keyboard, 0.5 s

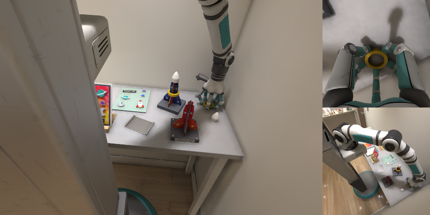R 292 468 662, 0 100 0, 99 0 -11, 55, tips 0 -35 147, 34 -11 147, 21 29 147, -21 28 147, -33 -11 147. Base. Camera 1333, 4 61 79, 100 -7 0

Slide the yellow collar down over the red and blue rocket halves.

> r11 s1 x17 thumb 0 9 -4 index -12 4 -5 middle -8 -11 -5 ring 8 -11 -5 little 12 4 -5
